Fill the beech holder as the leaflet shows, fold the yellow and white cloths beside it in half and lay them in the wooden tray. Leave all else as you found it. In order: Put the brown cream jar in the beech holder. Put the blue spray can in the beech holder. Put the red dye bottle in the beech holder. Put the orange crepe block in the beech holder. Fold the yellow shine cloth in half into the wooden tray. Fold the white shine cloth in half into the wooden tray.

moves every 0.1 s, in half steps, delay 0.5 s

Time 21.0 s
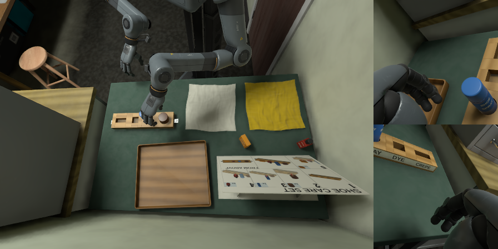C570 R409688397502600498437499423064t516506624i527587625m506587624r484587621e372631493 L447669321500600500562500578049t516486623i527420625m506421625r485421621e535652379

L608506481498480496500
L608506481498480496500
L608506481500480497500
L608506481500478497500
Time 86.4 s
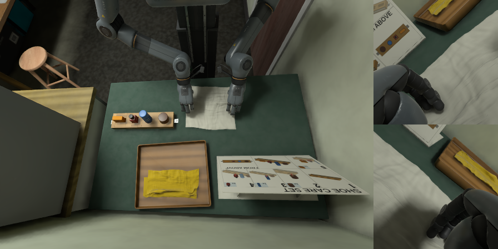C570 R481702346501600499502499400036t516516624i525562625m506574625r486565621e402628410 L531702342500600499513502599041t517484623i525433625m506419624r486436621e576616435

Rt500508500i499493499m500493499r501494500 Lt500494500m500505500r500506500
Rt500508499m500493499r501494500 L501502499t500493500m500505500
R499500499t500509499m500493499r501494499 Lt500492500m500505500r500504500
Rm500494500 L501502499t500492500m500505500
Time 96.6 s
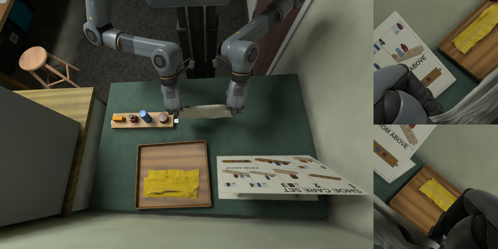C570 R472663322500600501505501400001t517531623i524548624m506549625r487547621e394623396 L523663321500600501509499600000t517467624i524451624m506451625r487452621e582622415

R415500467500496500500 L416502473499496501500e439512445
R423508474 L424508479e447508454
R434516480 L433514484500498500500e466502454
R453518486 L452516490e487496458
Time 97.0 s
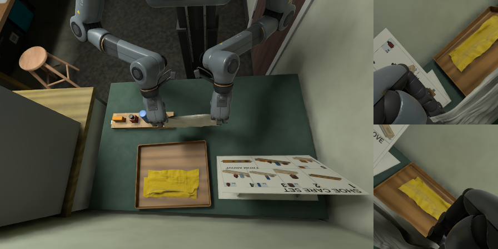C570 R456661310500600500509500400001t517531623i524548624m506549625r487547621e385616394 L508661310500600501506499600000t517467624i524451624m506451625r487452621e569631399

R471514492499498501500 L473514494e496496472
R486508498 L489508498
R497502500500500500500 L497502500
hold
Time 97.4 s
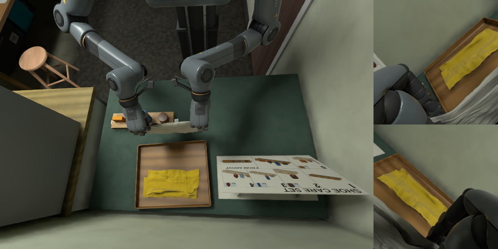C570 R438661303500600501511501401001t517531623i524548624m506549625r487547621e377607396 L490662304500600500504500600000t517467624i524451624m506451625r487452621e556634388

hold
R500500500
hold
hold
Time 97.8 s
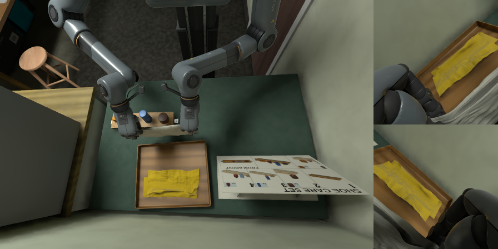C570 R431664301499600500512500401001t517531623i524548624m506549625r487547621e375604397 L482665303500600501503499600000t517467624i524451624m506451625r487452621e553633382

hold
hold
hold
hold
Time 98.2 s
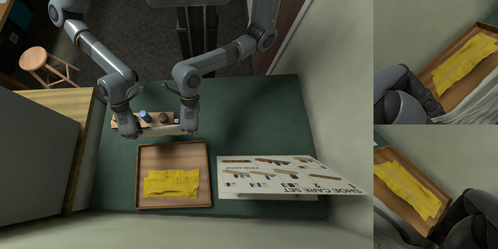C570 R431664301500600500511500401001t517531623i524548624m506549625r487547621e375604397 L482665303500600501503499600000t517467624i524451624m506451625r487452621e553633382

hold
hold
hold
R500512500 L500512500
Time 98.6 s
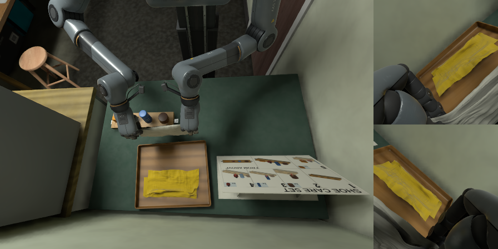C570 R431664301500600500511500401001t517531623i524548624m506549625r487547621e375604397 L482665303500600501503500600000t517467624i524451624m506451625r487452621e553633382

R500526500 L500526500
R501544499 L500544497
R501556493 L501556493
R501562482 L504562481
R502560469 L503558467
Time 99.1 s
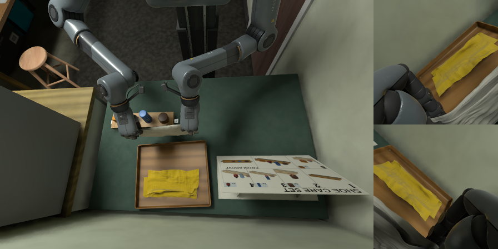C570 R431664301500600500511500401001t517531623i524548624m506549625r487547621e375604397 L482665303500600501503499600000t517467624i524451624m506451625r487452621e553633382

R504550455 L503548453
R504540446 L504540443
R504534440 L505536442e496488452
R504534440 L505534442e505480439
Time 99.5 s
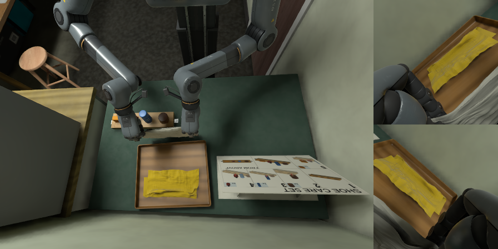C570 R431673300500600500511500401001t517531623i524548624m506549625r487547621e377608397 L482673302500600501503499600000t517467624i524451624m506451625r487452621e554634382

R504532443499500499500 L505532442e498480443
R504530446 L505530445e487484455
R504526449 L503524450e487484458
R504522452 L504520452e491480454
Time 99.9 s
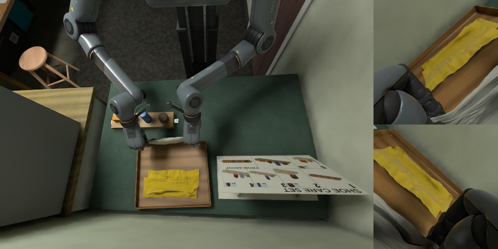C570 R431684291500600501512501401001t517531623i524548624m506549625r487547621e384614391 L483684293500600501503499600000t517467624i524451624m506451625r487452621e551633377

R503518453 L505516450e487480458
R503514453 L504514452e480482465
R503514456 L503514456
R503516462 L504516460
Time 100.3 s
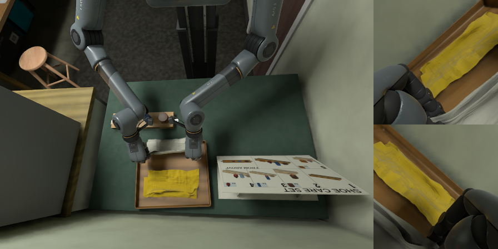C570 R432692279500600500512500401001t517531623i524548624m506549625r487547621e391616380 L483692280500600501503499600000t517467624i524451624m506451625r487452621e550629366

R502518472 L502518469
R502518480 L502518480
R501510490 L500510492
R500504497 L501504499m500507496
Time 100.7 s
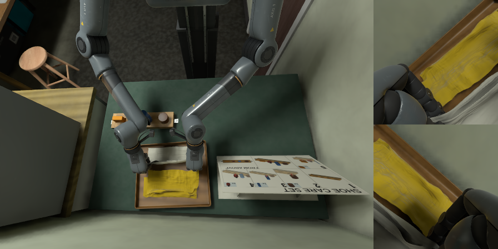C570 R433696268500600500512500401001t517531623i524548624m506549625r487547621e399616371 L484695270500600501503499600000t517467624i524451624m506451625r487452621e546625357

R500500500 L501502501499500499500
hold
hold
Li499512495
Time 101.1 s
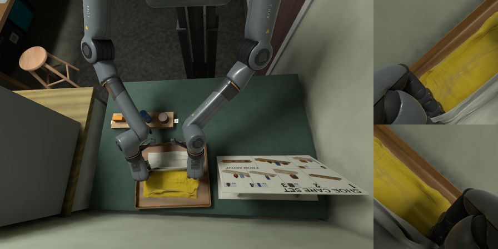C570 R433700261500600500512500401001t517531623i524548624m506549625r487547621e405616364 L484699263500600501503499600000t517466624i524451624m506450625r487452621e540622352

R500498500t501514496i500496498m500499498r500504500 L500498500t502487496i500506498m500502498r500496500
R500490497499498499500t501505499i501507501m500509500r499511501 L501492499497500500500t501497499i501494500m500493499r499489501
R500484494496498499500t500499500i501515502m500512500r499514500 L501486496t500503500i501486501m500488500r499486500
R500482494494500500500t500497501i501515501m500513500r499510500 L500482494494500500500t500505500i501484501m500487499r499491499
